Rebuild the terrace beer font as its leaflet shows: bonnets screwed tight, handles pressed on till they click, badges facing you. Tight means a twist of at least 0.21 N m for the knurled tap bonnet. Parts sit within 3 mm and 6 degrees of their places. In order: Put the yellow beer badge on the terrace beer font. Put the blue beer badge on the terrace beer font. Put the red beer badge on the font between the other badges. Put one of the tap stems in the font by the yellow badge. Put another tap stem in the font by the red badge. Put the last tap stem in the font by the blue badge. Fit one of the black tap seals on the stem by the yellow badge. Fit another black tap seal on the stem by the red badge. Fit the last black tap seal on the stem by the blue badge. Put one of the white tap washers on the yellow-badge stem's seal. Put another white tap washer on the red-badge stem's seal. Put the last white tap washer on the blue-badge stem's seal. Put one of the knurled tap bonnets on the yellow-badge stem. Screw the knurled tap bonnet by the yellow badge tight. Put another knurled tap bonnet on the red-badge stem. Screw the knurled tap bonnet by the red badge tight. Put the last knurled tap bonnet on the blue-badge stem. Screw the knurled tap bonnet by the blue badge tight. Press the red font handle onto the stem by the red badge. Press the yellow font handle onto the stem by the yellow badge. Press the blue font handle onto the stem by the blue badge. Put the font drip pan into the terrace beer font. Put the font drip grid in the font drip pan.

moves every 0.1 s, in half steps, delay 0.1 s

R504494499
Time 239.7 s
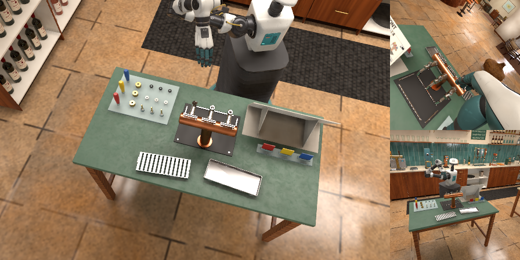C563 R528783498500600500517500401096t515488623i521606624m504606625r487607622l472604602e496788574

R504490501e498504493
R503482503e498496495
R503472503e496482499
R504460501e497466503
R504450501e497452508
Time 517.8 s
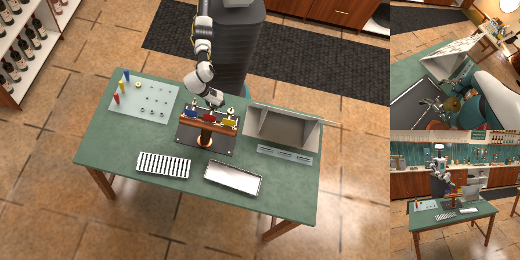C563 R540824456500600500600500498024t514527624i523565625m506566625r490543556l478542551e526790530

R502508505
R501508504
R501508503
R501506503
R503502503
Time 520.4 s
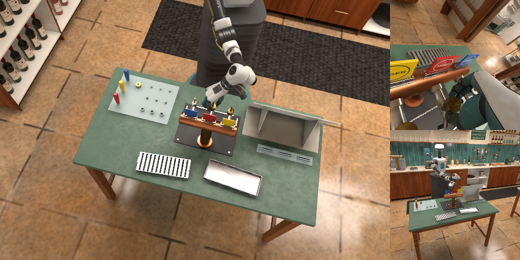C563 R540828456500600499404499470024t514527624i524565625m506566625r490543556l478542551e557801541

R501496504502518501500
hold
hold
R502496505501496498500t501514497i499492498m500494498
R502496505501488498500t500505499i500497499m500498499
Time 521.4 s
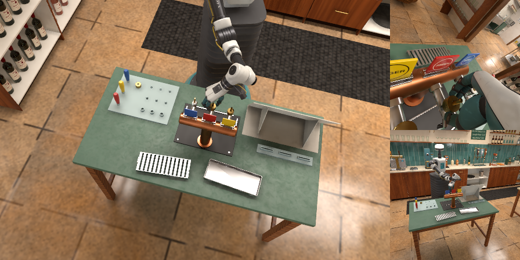C563 R540827456500600501415500447032t515523625i524570626m506570625r490543556l478542551e556807546

R499496502498396499500
R499496502498396499500r500499502l500499502
R499496502499396502500t500501500r500499504l501497503
R501496503500396500500r501497505l501498505
R504496501500398500500r500499506l500499503
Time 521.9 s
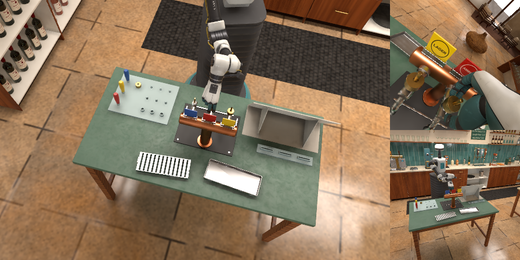C563 R540827456499600500492500400035t515522625i524571626m506572625r490542559l478540553e544816550

R501496503500398500500r500500504l500500502
R501496503501396498500r500501504l500500502
R501496503501396498500r500500502
R501496503501398498500r500500502l501500502
R501494503501402498500r500499501l501500502
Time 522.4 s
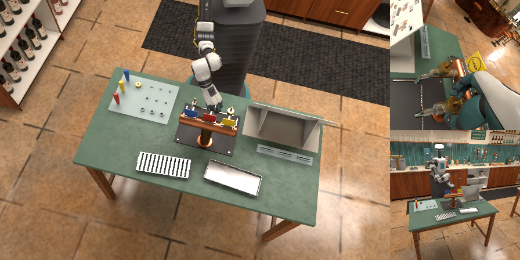C563 R540828456499600499575501434034t515522625i524571626m506572625r490541565l478539557e527808541

R501494503503404499500r500499501
R501494503503416499500
R501494503501432498500l500500501
R502496505500456500500
hold
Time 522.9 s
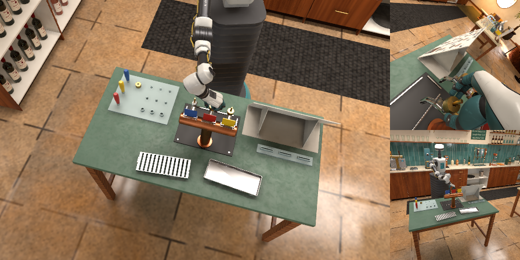C563 R540828456500600500600500503034t515522625i524571626m506572625r490540566l479539559e527787529

hold
hold
hold
R501496503
hold
R501496503
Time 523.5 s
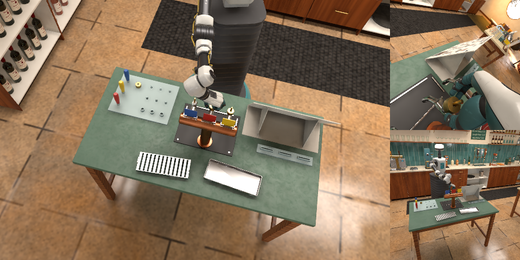C563 R540828456500600500600500506034t515522625i524571626m506572625r490540566l479539560e527786529

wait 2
R501496504500502500500t500506500i500494500m500495500
R501496504500506500500
R501496503500508500500t500506500i500493500m500495500
R503496503498512499500t500501500i500498500
R503496503498530499500t501507498i499495499m500497499l500500499
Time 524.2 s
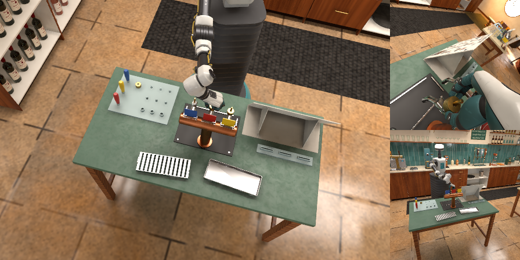C563 R539827456500600500600500502027t515526625i524567626m506568626r490540566l479539560e526789530

R501496503500552500500t501513497i499493498m500495498r500500497l501500497
R501498503500576500500t502514496
R501498503500592500500t502514497i499492498m500494498r500500497
R503496503500602500500r500500497l501500497
R504496501500602500500t502515496i498490497m500493497
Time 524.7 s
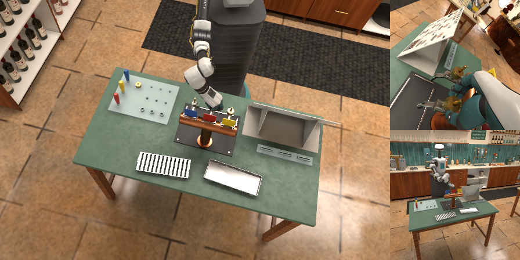C563 R539827456500600500583500444024t514527624i525566626m506567625r490540563l479539557e527809542

R504498501499604502500t502516495m500492497r500500497
R503496503499602502500t503518495i498489497m500491497r500500497l500500498
R501496503499602502500l500500498
R501496503499602502500r500501497
R501496503499602502500l500501499
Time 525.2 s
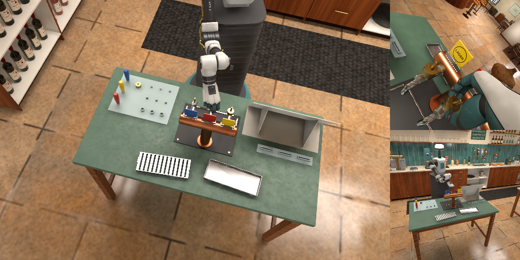C563 R540828456500600500504500400024t515527624i525566626m507566625r490539559l479539553e544816550

R501496503502602501500
R501496503502602501500
R501496503501604503500i497489497m499492497r499501499l500501499
R501496503499604502500
R501496503499600502500
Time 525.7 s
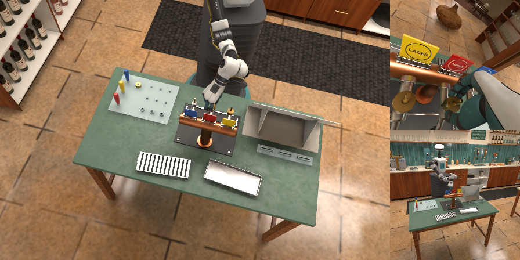C563 R540828456500600500423501436024t516527625i525566626m506566625r490541557l479541552e556807546

R501496503499586502500r500502499l500501499
R501496504499566502500
R499496504500538500500
hold
hold
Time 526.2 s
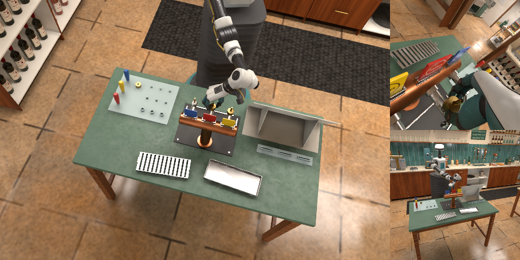C563 R540828456499600500401499490024t516527625i524566626m506566625r490543556l478542551e557795537

R501496504
Rt500514496i499492497m500495498
R501496504500496500500t500505499i500497499m500498499
R501496504500488500500t500499500i500501500m500501500
R501496503500468500500t500497500i500503500m500504500
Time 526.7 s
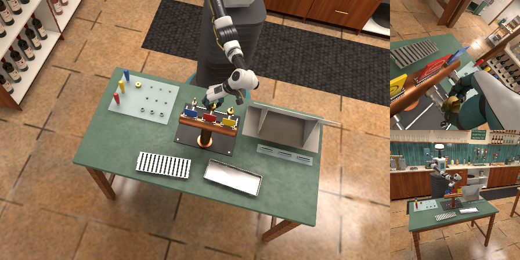C563 R540828456500600500401500488025t516526625i525566626m506566625r490543556l478542551e557796538

R501496503500446500500t499496500i499505500m500506500
R503498503500422500500t499496499i499506499r500498504l500498504
R503498503500406500500t499498500i499504500r500499504l500499503
R501498503500400500500t499500500i500501500r500498507l501498506
R499496502498398499500l501499503
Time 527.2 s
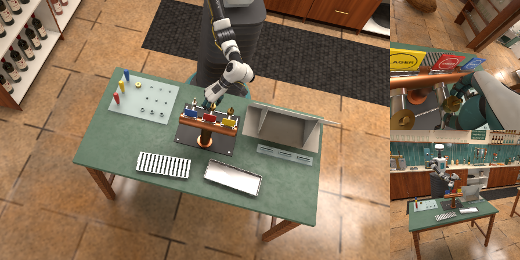C563 R540828456500600501426500433036t516521624i523572625m506572625r490541559l478540554e554810548

R502496501498396499500r500500504l500500502
R502496501500396500500r500500502l500500502
R501496503500396500500r500500502
R501496503500398500500r500500502
R503496503500396500500r500500502l500500502
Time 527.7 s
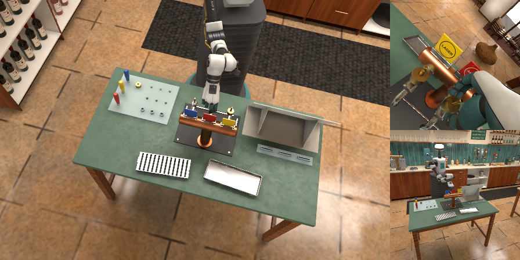C563 R539828456499600500510500400035t515522625i524572625m506572625r490540565l478540558e540816549

R503496503501394498500
R503496503501396498500l501500501
R501496503503396499500
R501496503503400499500
R501494503501404498500
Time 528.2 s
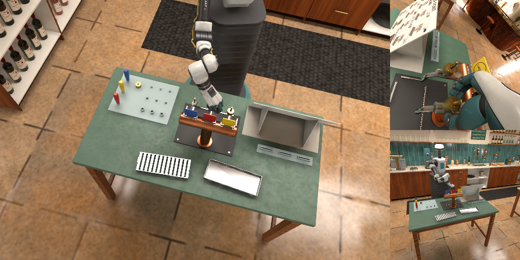C563 R539828456499600500586501449035t515522625i524572625m506572625r490541566l479540559e526804538

R501494503501416498500
R501494503501432498500
R502496505500456500500
R502496505500482500500
hold
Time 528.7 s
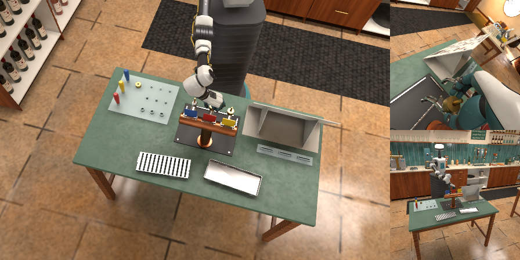C563 R540828456500600500600500506035t515522625i524572625m506572625r490541566l479540559e527786529

hold
R501496504500504500500t500503500i500497500m501498501
R501496503500506500500t500506500i500495500m501496501
R503496503500508500500i500495500m500496500
R503496503499512502500t500506500i500495500m500494500
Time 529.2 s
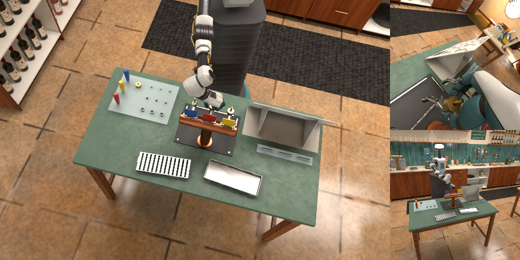C563 R539828456500600500600500504029t515525625i524568626m507569626r490541566l479540559e526788529

R503496503499530502500t500501500i500499500m500494500
R503496503500552500500t500503499i500498499m500499499
R501498504500576500500t501510497i499496498m500498498r500500499
R501498504500594500500t502517495i499493498m499495497r500500497l500500497
R503496503498600499500t503520495i498490498m499491497
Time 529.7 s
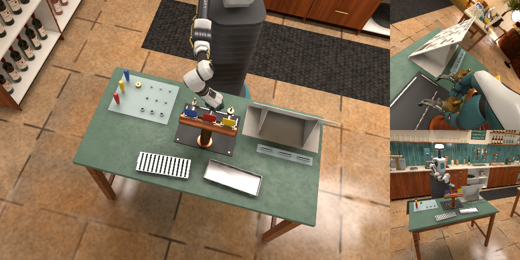C563 R539828456499600500592501460026t514527624i524567625m507568625r490541566l479539559e525805539

R503496503498602499500t504518495r500500497
R504496501500604500500r500500497l501500498
R504496501500602500500r500500497l501501498
R504498501499602502500r500500497l501501498
R502498501501602503500r500500497l500500498
